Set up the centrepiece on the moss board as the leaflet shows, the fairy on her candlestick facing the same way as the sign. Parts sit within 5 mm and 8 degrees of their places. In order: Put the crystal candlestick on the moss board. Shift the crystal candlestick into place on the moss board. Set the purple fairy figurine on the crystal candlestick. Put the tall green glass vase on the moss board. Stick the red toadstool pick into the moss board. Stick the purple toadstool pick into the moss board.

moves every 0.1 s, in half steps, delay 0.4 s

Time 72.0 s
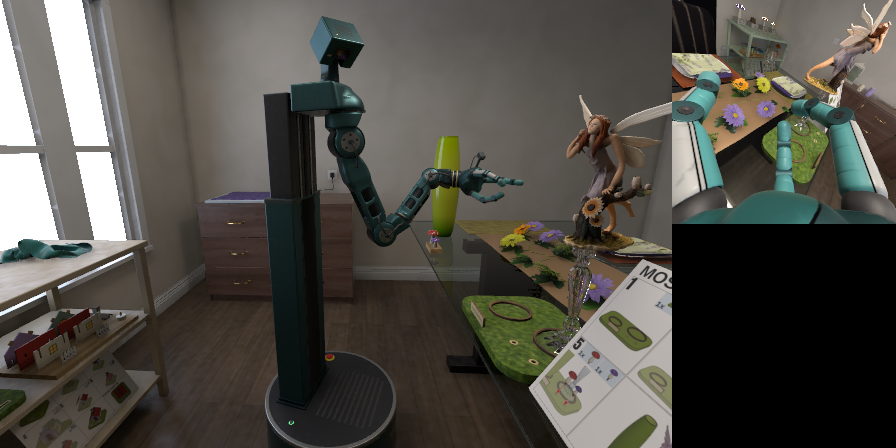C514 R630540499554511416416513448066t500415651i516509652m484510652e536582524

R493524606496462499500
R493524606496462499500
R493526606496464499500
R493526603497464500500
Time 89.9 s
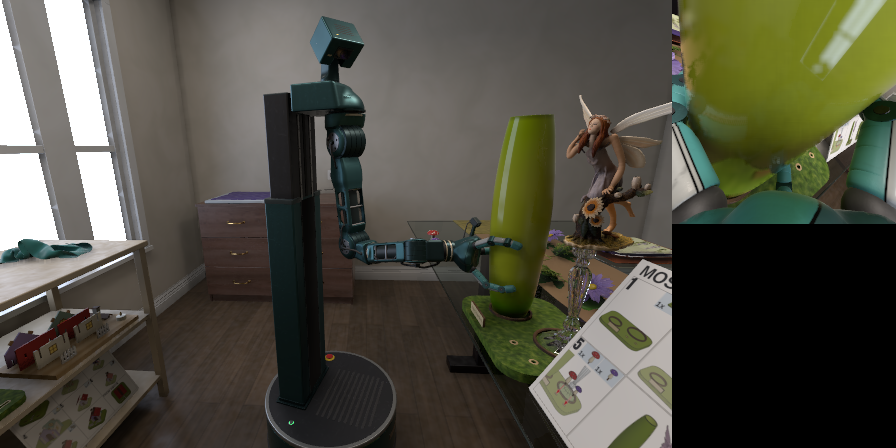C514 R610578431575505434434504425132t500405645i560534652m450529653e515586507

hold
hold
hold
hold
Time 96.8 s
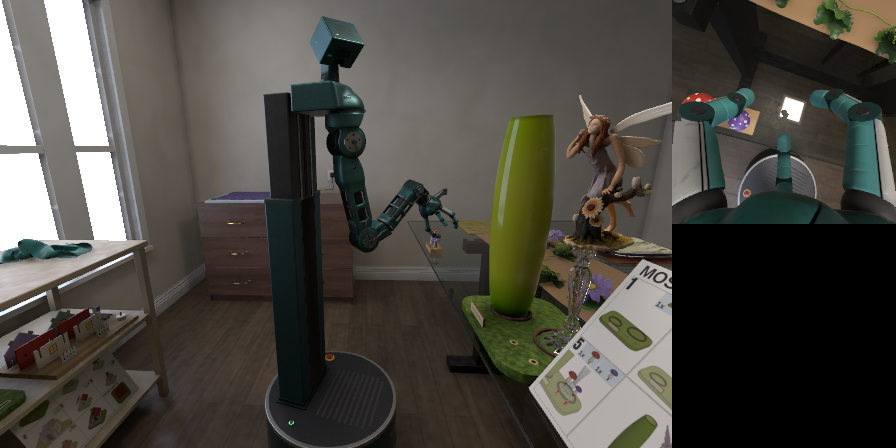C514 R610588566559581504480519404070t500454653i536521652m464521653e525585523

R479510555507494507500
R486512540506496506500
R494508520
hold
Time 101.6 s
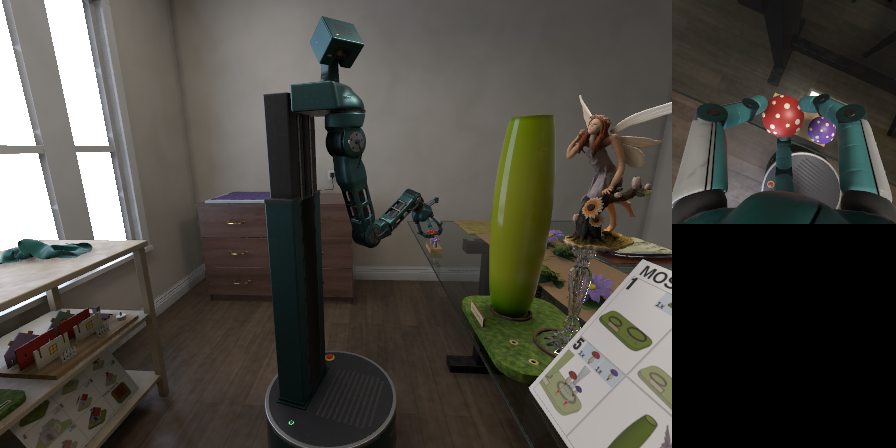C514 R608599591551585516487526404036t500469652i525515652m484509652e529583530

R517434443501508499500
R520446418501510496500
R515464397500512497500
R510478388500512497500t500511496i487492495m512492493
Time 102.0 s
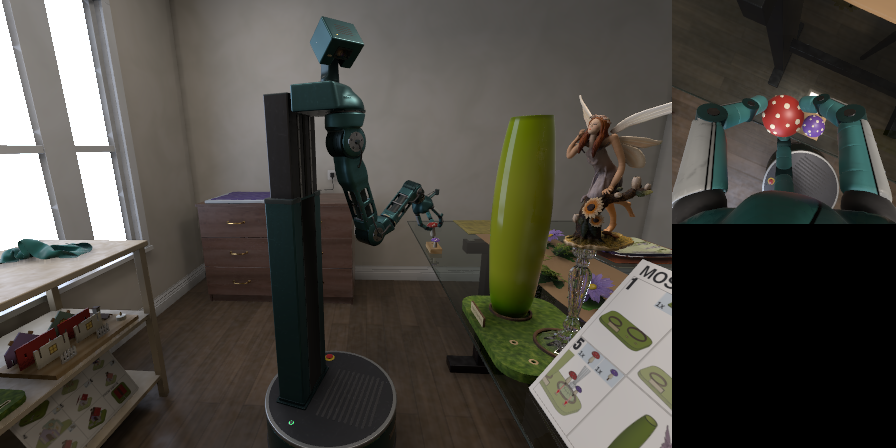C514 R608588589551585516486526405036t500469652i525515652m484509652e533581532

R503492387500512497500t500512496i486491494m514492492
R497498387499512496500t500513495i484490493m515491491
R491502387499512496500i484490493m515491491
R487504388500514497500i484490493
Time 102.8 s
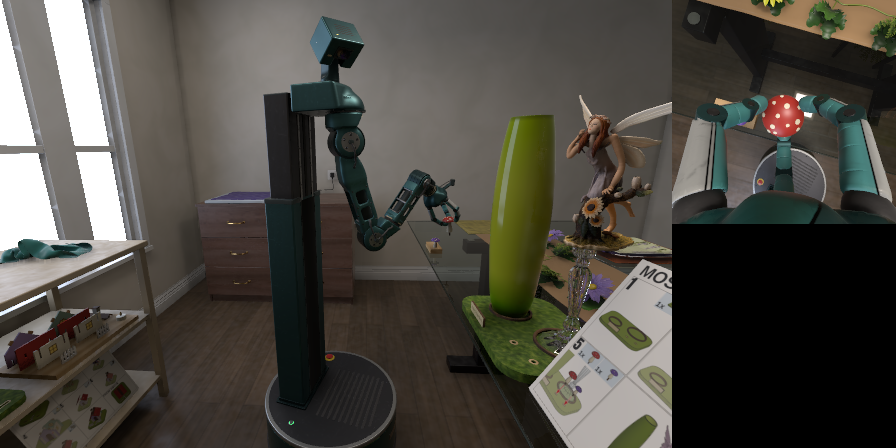C514 R611578548557582509473529408035t500469652i525514652m485509652e528584518

R472506390500512500500
R472506390499512499500
R470508391499512499500
R470508391500512500500
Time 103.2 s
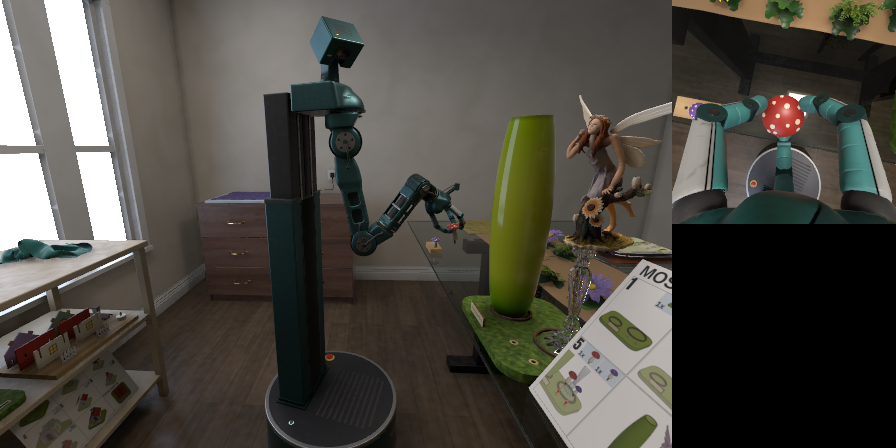C514 R607579525559581504466530411035t500469652i525514652m485509652e521586513

R467506391499512501500i485490494m515491492
R467506391499512501500i485490494m515491492
R467506391499512501500i485490494m515491492
R469506390499512501500i485490493
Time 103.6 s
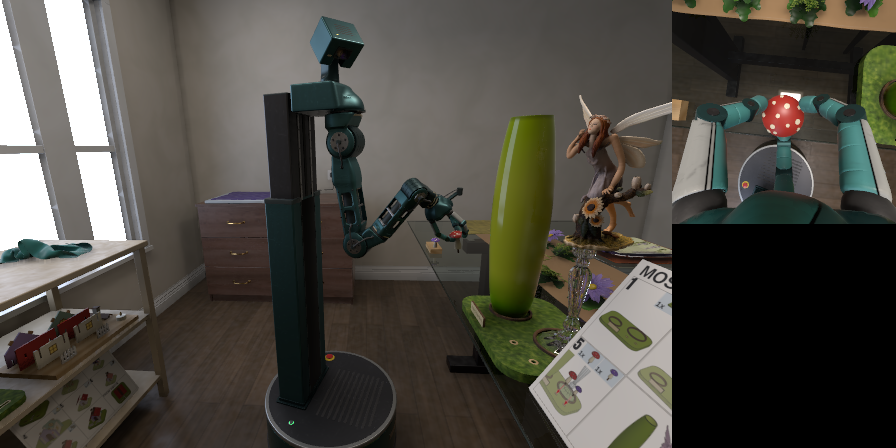C514 R601580502560580500459531414035t500469652i525514652m485509652e518586509

R469504390500512503500i485490493
R469504390500512503500i485490493
R472504390500512503500i485490493
R473504391500512503500i485490493m514490491
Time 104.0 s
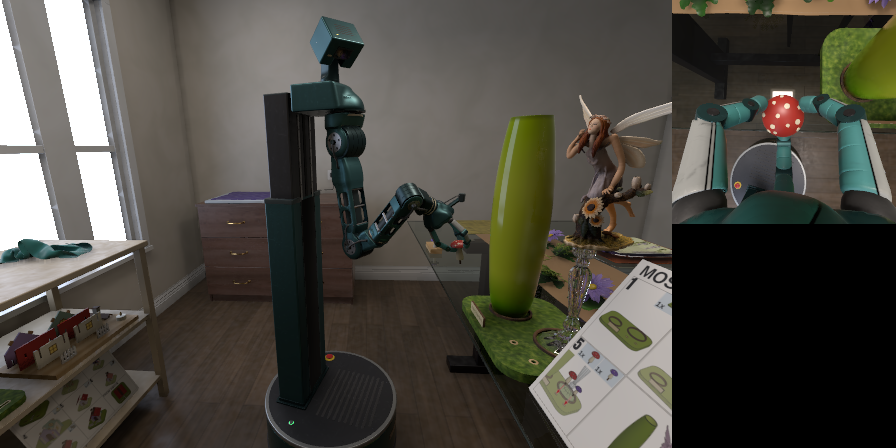C514 R595581482560580496453531417035t500469652i525514652m485509652e518586505

R474502390500512503500i485490493m514490491
R479502388499512501500i485490493m514490491
R484504388500512503500i485489494m514490492
R491504390499512504500i485489493m514490492
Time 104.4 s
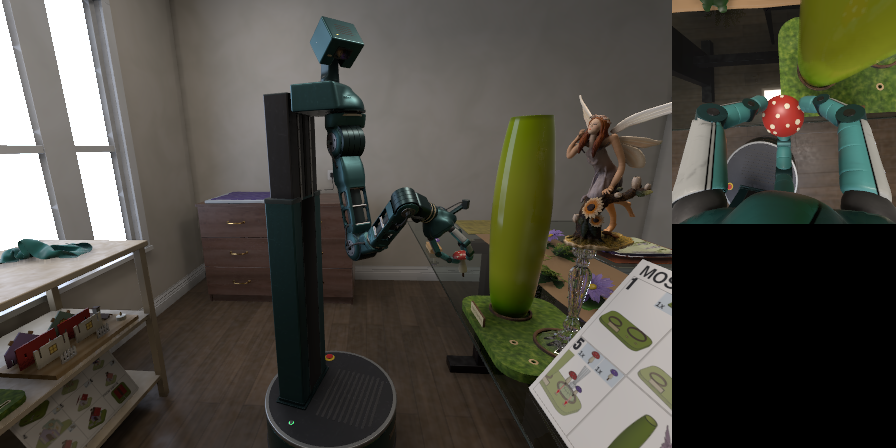C514 R587582456559580491446531422035t500469652i525514652m485509652e520583491

R504506388500512506500i485489493m514490492
R518510391500512506500i485489493m514490492
R537518404500512506500i485489493m514490492
R551526421499510507500i485489493m514490492
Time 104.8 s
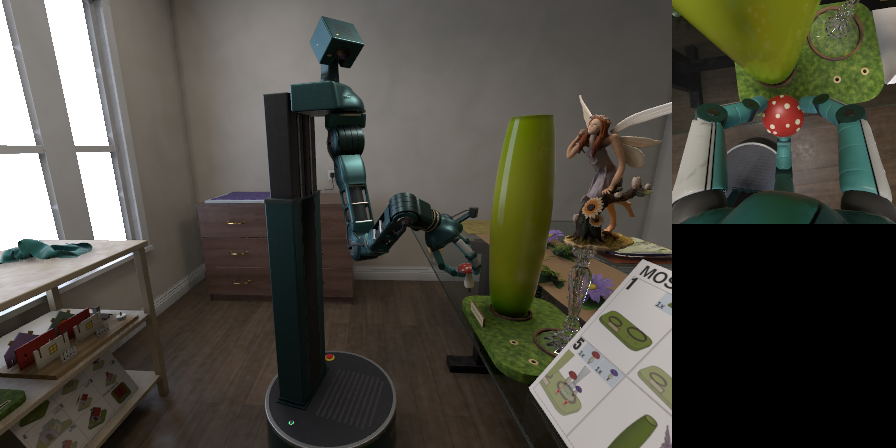C514 R583583433557581487439531427035t500469652i525514652m485509652e522577478

R555532445497508506500i485489493m514490492
R551534466499506504500i485489493m514490492
R535536484i485489493m514490492
R521532493t500513495i485489493m514490492
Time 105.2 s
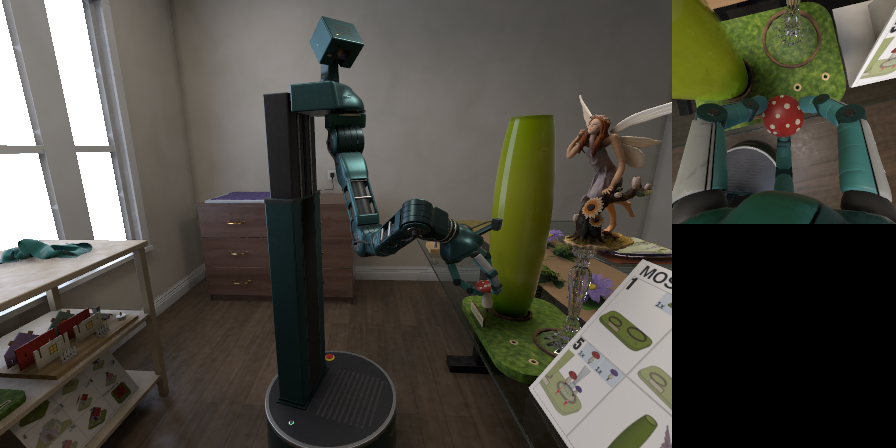C514 R587585413553583484433529431035t500469652i525514652m485509652e525570467

R508520500i485489493m514490492
Rt500509497i490492496m509493495
R501500501i490492496m509493495
Ri490492496m509493495
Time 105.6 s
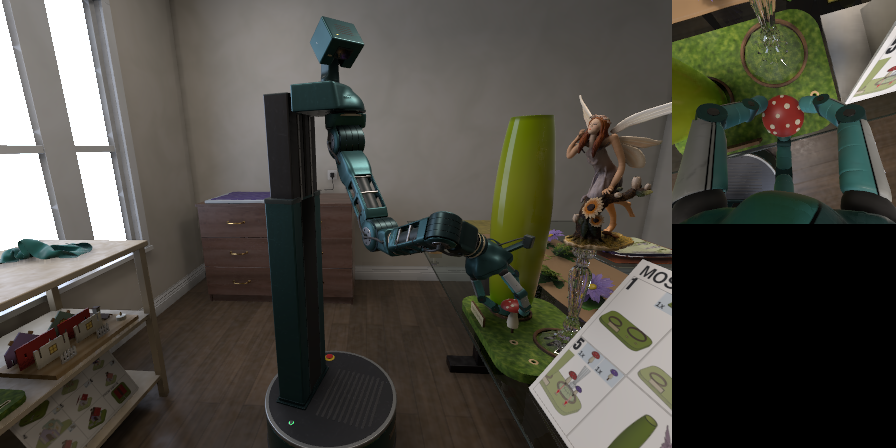C514 R597593404550585482430527434035t500469652i525514652m485509652e531565462

Ri490492496m509493495
R500502500500500503500i490492496m509493495
R501506499501500504500i490492496m509493495
R504508499503500506500i490492496m509493495
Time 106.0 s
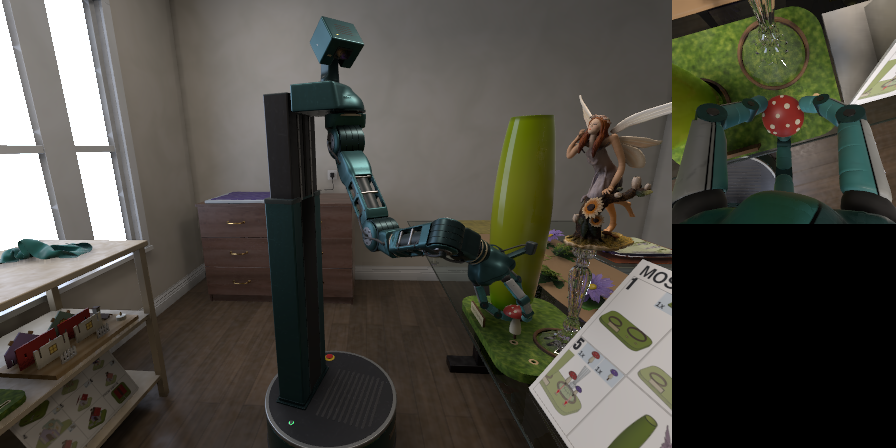C514 R598595404550585481430527434035t500469652i525514652m484509652e531565463

R504508499503500506500i490492496m509493495
R501508499503500506500i490491496m509493495
R500508500i490491496m509493495
R500510500i490491495m509493495
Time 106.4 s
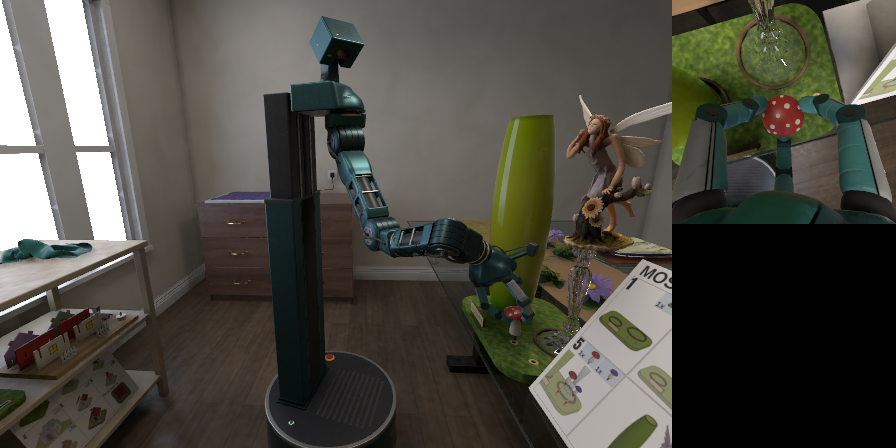C514 R598596404548586482429526434036t500469652i525515652m484509652e532565462

R500512500i490491495m509493495
R500512500i490491495m509493495
R500512500i490491496m509493495
R500512500i490491496m509493495
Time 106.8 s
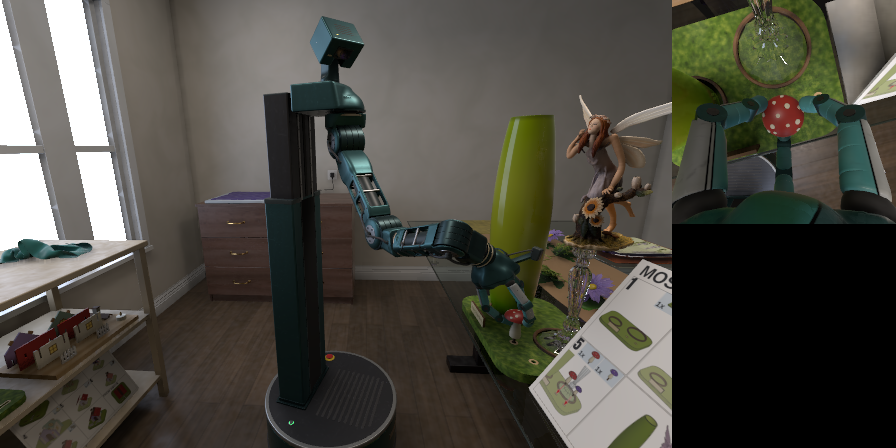C514 R598598404545588483428525435036t500469652i525515652m484509652e533564461

R500512500i490491496m509493495
R499510501i490491495m509493495
R499510501i490491496m508493496
Rt500511497i488490495m510492495
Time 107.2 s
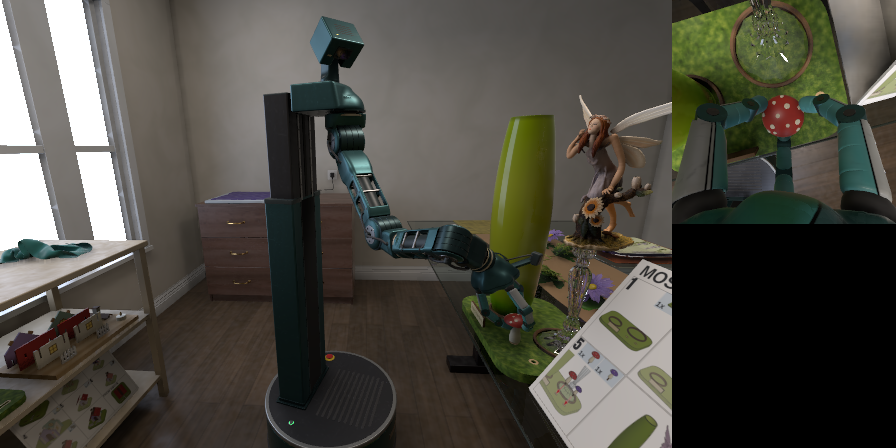C514 R598601404545587483428525435036t500469652i525515652m484509652e533564462

R501500499500500500500t500513496i486489494m512491494
Rt500514495i485488493m513490493
Ri485488493m513490492
R500502500i485488493m513490492
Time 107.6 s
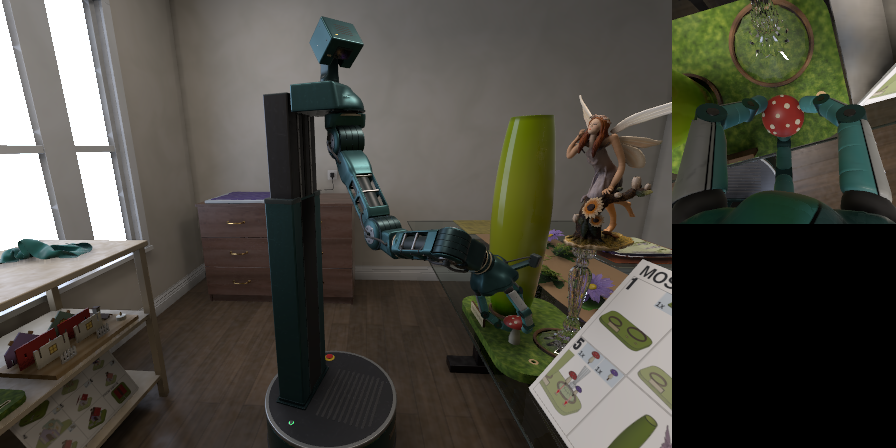C514 R598601404546587483429525435035t500469652i525515652m485509652e532564462

Ri485488493m513490492
Ri485488493m513490492
Rt500505498i493494497m506495496
Rt500492500i505503500m496502499
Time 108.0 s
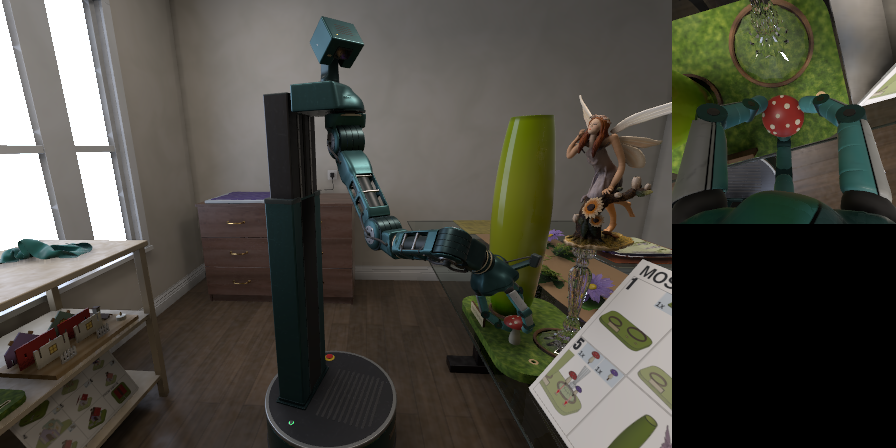C514 R598601404546587483429525435035t500469652i525514652m484509652e532564462

Ri504502499
Rt500492500
Rt500492500i505503500m496502499
Rt500495501i507504501m495503501
Rt500498500i507504501m494503501
Ri505503501m493504502
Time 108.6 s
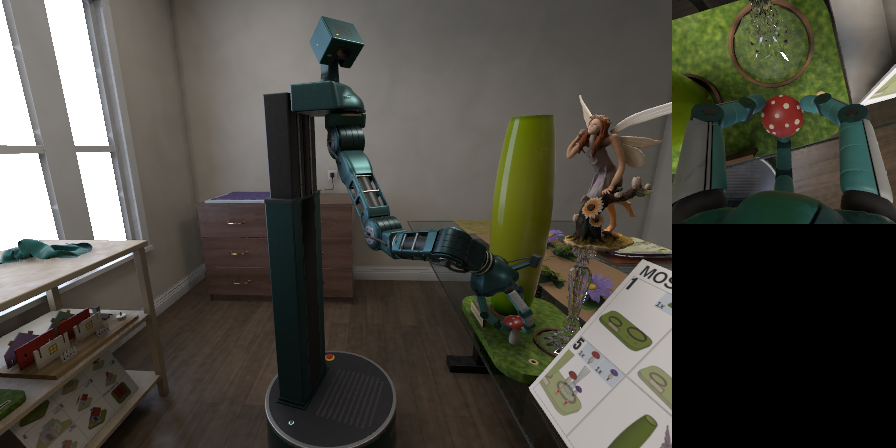C514 R598602404546587483429525435042t500464652i527516652m483510651e532564462

Rm494504501
Rm494504501
Rm494503500
Rm494503500
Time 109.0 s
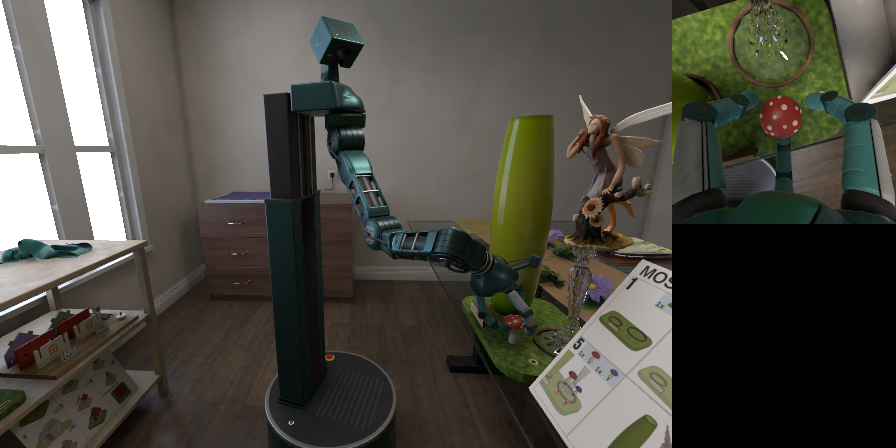C514 R598602404546587483429525435057t500457652i535520652m477513651e532564462

R500500500501500501500t500500501m494503500
Rm494503500
hold
R499500501t500501500i499499500m501500500
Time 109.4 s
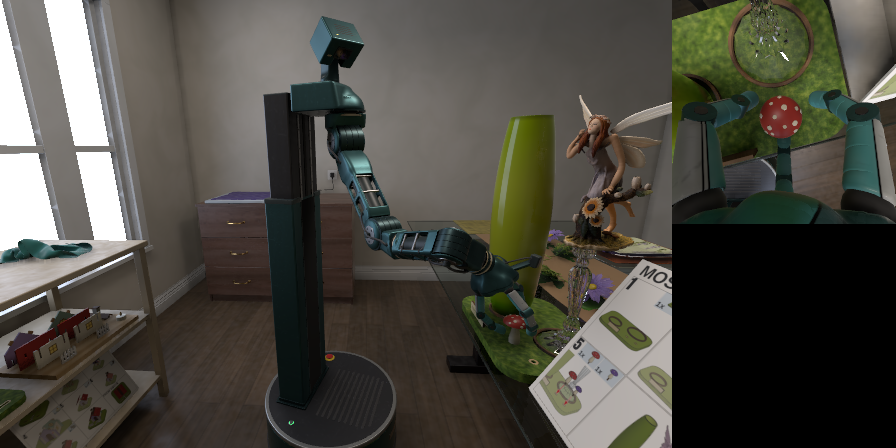C514 R598602404546587483429525435063t500458652i536521653m470518652e532564462

R492482506t500506500i496497500m504498500
R479460510499500499500
R460458526t500502500i498499500m502499500
R441474545499498499500t500506498i493496498m507496498
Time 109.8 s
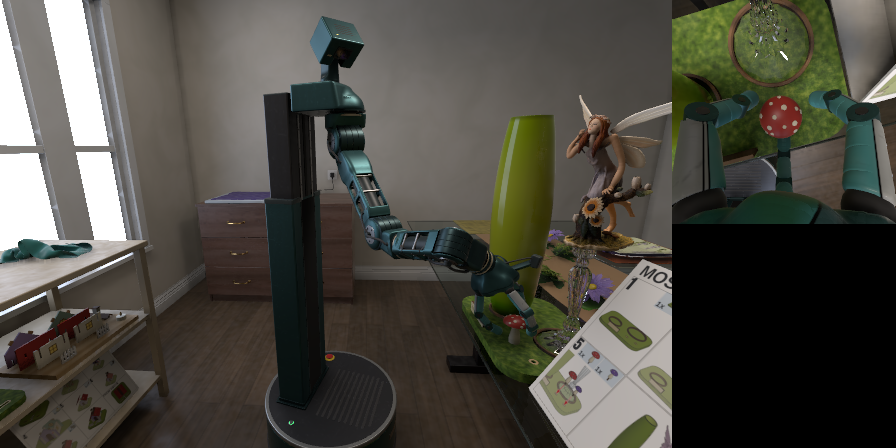C514 R598602404545588483428525435067t500458653i536521653m464521652e533564462

R438496571497496500500t500501500i499499500m501499500
R445510589497494500500
R459518603500490500500
R470518609500488500500t500499500
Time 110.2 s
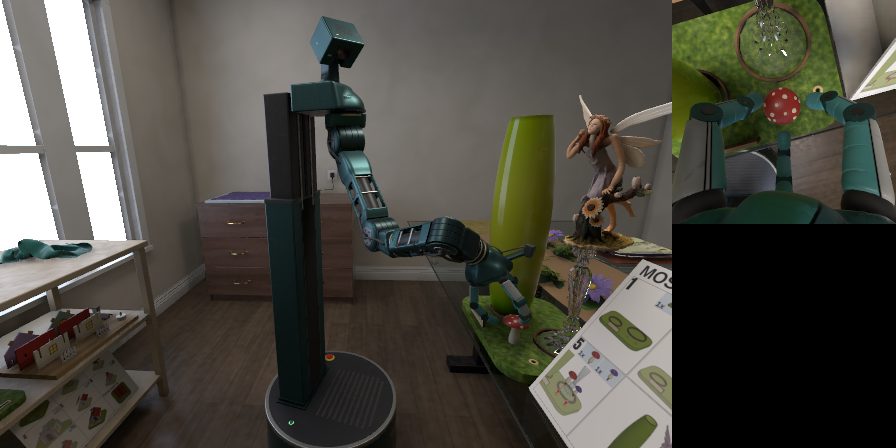C514 R592595408546587483429525434059t500463653i533519653m467519652e528569466

R483516613500486500500
R493514615500486500500
R500510616501486499500
R503506613501486499500
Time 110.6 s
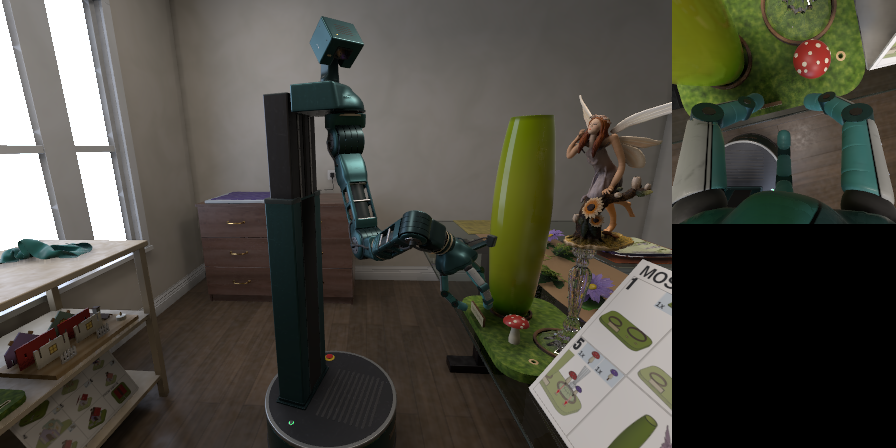C514 R582596426547586483432524430055t500464653i531518652m469518652e521579482

R507504612500484500500
R511502613500484500500
R514500613501484499500
R516500612501484499500
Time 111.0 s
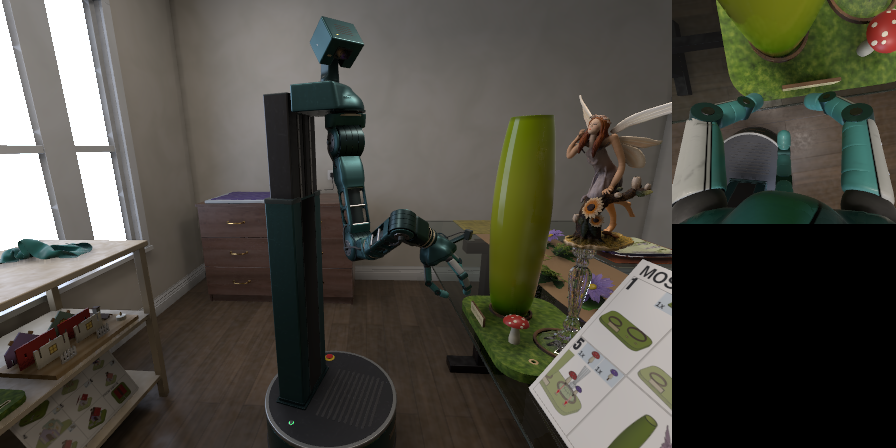C514 R580599450549586487439524424056t500464652i531518652m469518652e517585499

R516498612501482499500
R519496612501482499500
R521494612501482499500
R523494610501482499500
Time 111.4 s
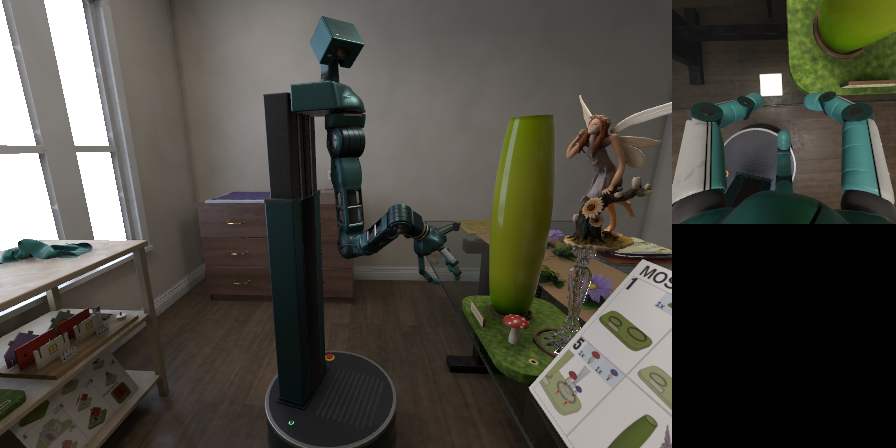C514 R583599474550586492448523418056t500464652i531518652m469518652e511587512

R521494609501482499500
R521492612503482497500
R523490610503482497500
R523492610501480499500
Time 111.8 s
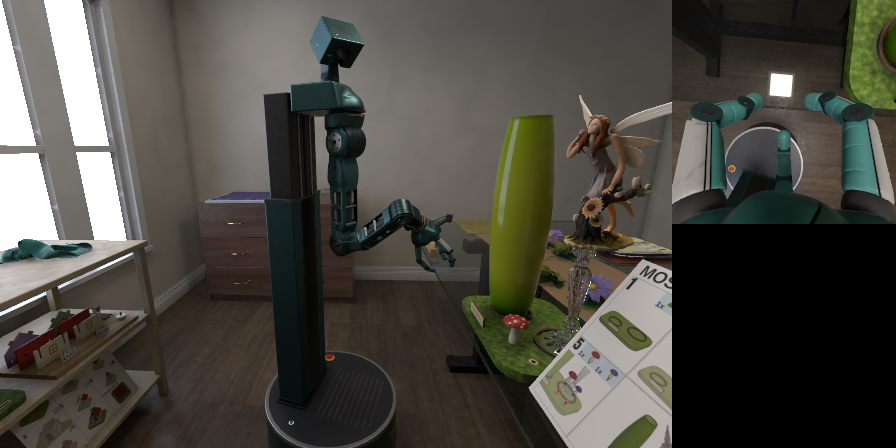C514 R587598497551586498458523412056t500464652i531518652m469518652e505586518

R523492610501480499500
R523490610504480499500
R523490610504480499500
R521490612503480500500
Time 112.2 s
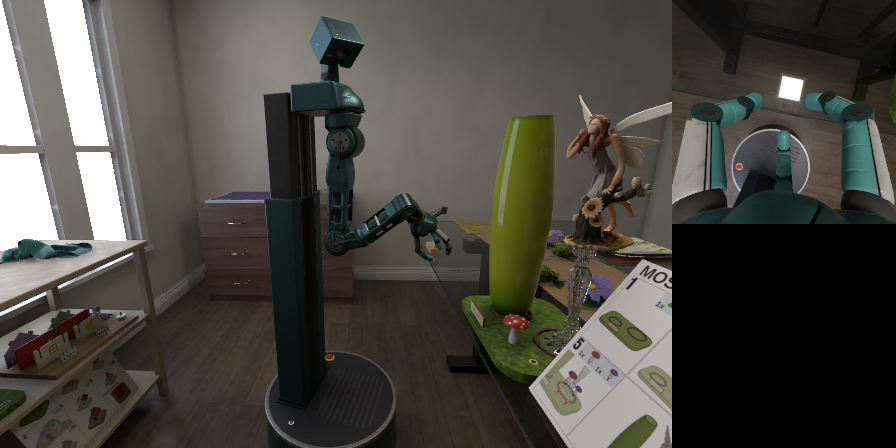C514 R590597517552586504468524408056t500464652i531518652m469518652e502586517

R520490610503480500500
R520492607503480500500
R517496599503480500500
R514498588501482499500
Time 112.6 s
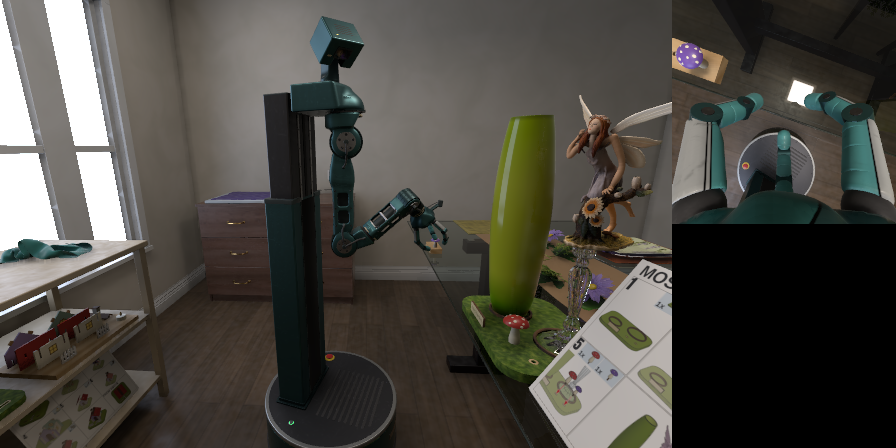C514 R595595543551585513483525405056t500464652i531518652m469518652e510587515

R511504568501486499500
R513510549503490500500
R509508528503494500500
R503504511
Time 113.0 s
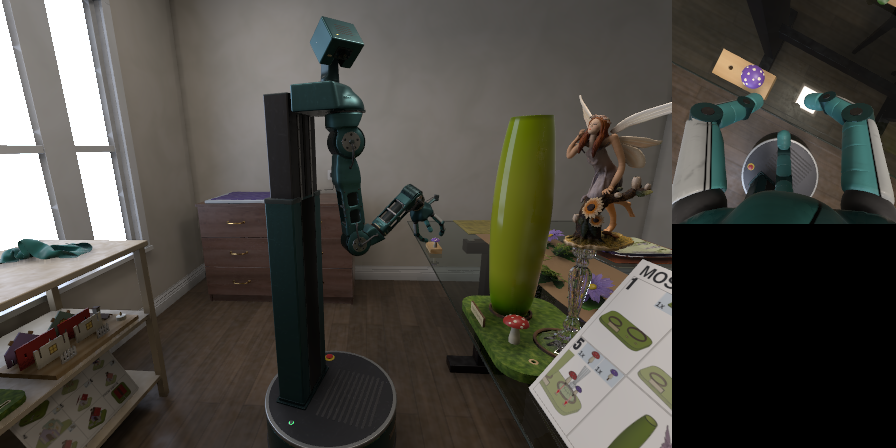C514 R598593563548585520495525403056t500464652i531518652m469518652e517586518

R501500501
hold
hold
hold
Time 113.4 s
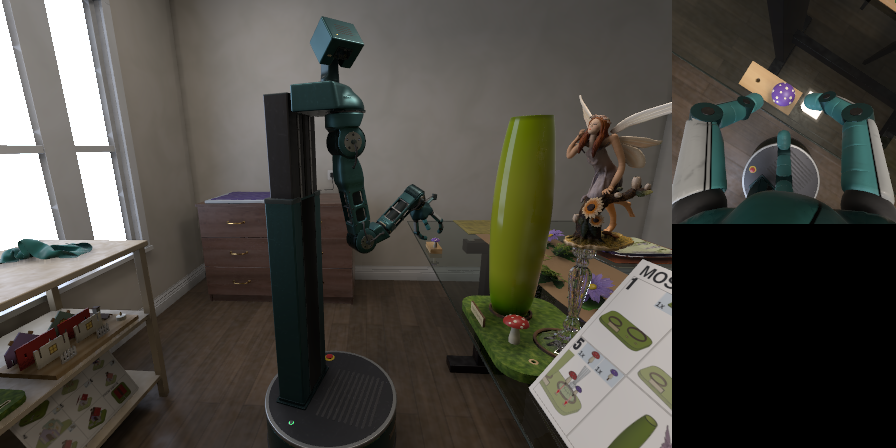C514 R600595574547585524502526403056t500464652i531518652m469518652e522585521

R510516504
R520532508
R523540511
R523538511
R518532510
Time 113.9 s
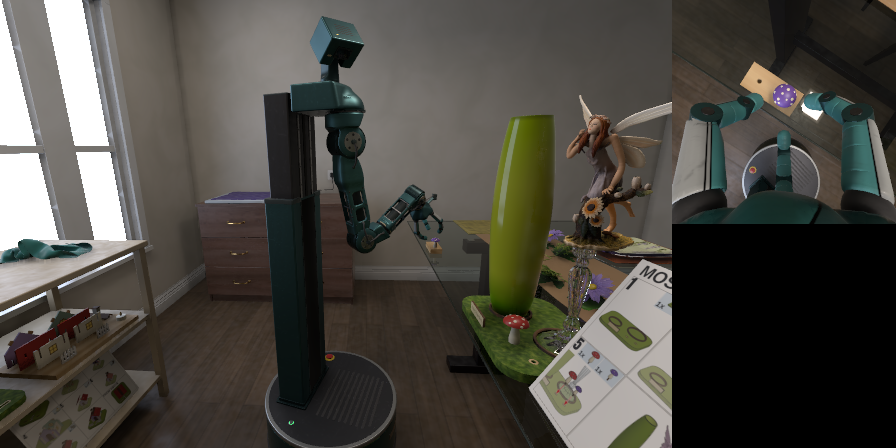C514 R600595574547585524502526404056t500464652i531518652m469518652e522585521

R513524507
R506512503
R503504500
hold
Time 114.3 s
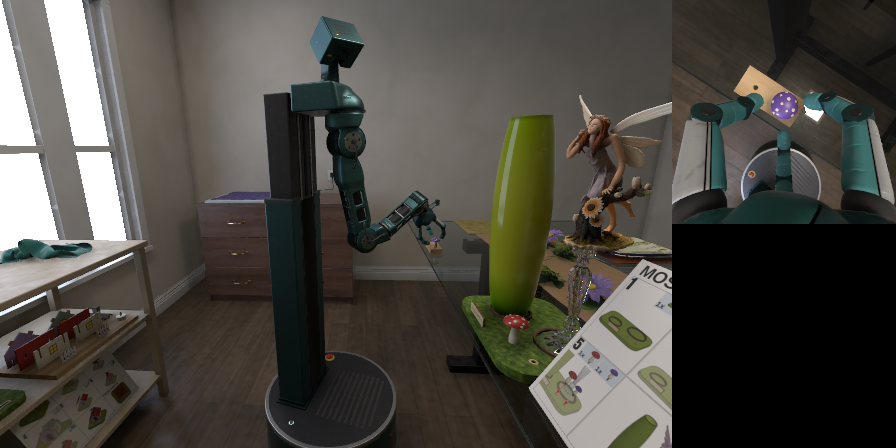C514 R605603577547585524502526404056t500464652i531518652m469518652e523585521

R500500500
Rt500503500i498499500m502499500
Rt500505500i496498500m504498500
Rt500505500
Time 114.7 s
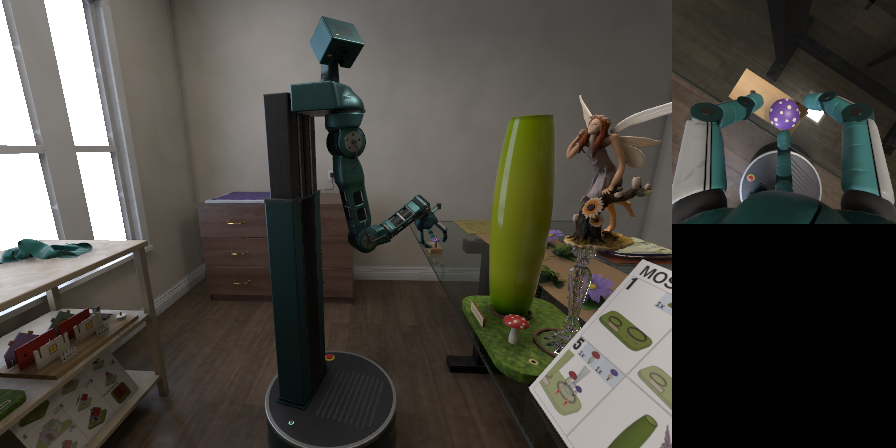C514 R606605577547585524502526404056t500464652i531518652m469518652e523585521

Rt500505500i496498500m504498500
Rt500505500i496498500m504498500
Rt500505500i496498500m504498500
Rt500505500i496498500m504498500
Rt500505500i496498500m504498500
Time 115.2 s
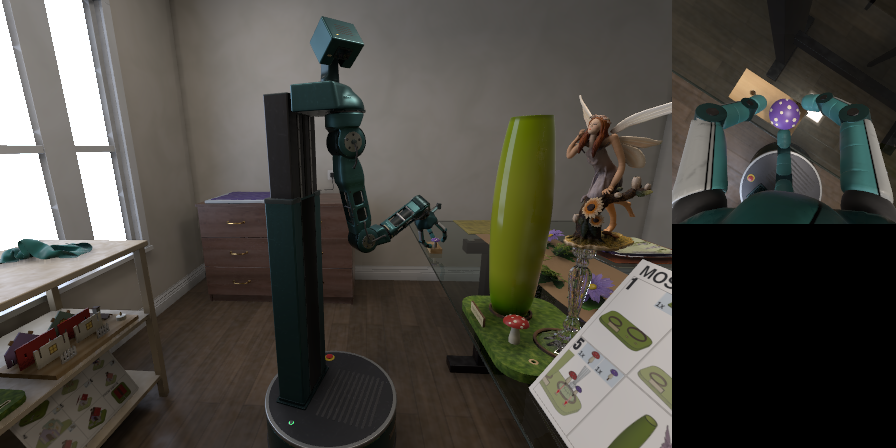C514 R606605577547585524502526404047t500469652i528516652m472516652e523585521

Rt500505500i496498500m504498500
Rt500501500i499500500m504498500
Rt500499500m504498501
Rm504498500
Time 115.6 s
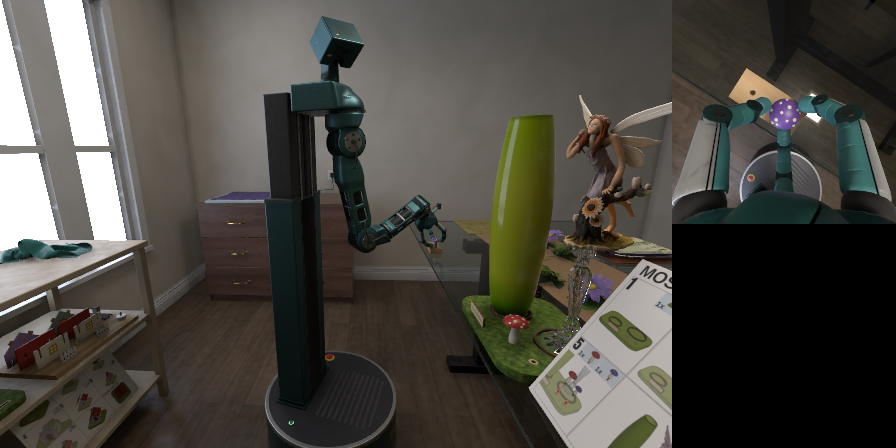C514 R606605577547585524502526404036t500475653i523514653m477513652e523585521

Rm504498500
Rm505497500
hold
Rm505497500
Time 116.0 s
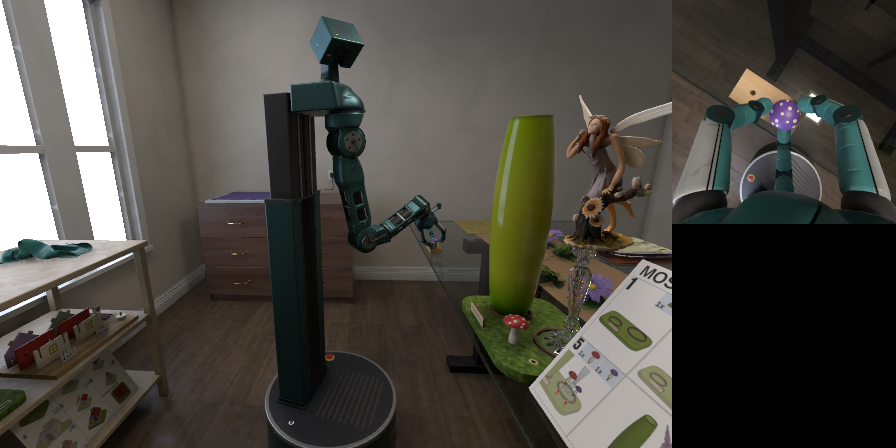C514 R606605577547585524502526404033t500475653i523513653m481511653e523585521

Rm505497500
Rm505497500
Rt500505498i495497498m505497497
Rt500510496i488493495m510494493
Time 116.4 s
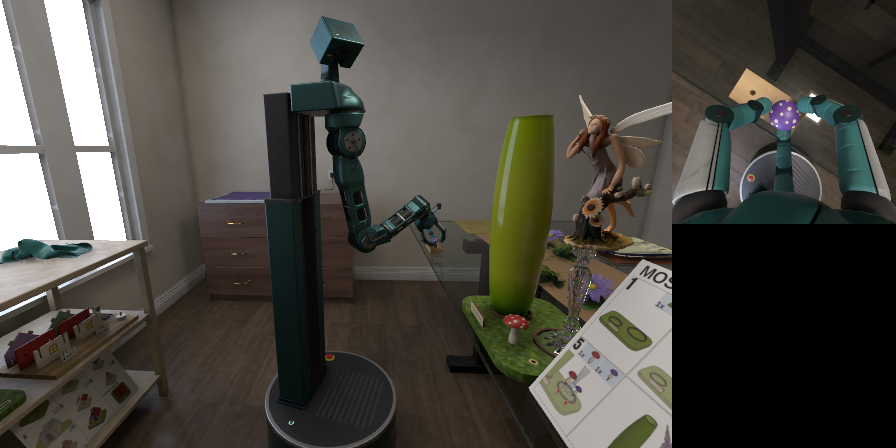C514 R606605577547585524502526404030t500475653i523513653m485509653e523585521

Rt500514494i482490491m515491489
Rt500514495
Rt500513495i483490492
hold
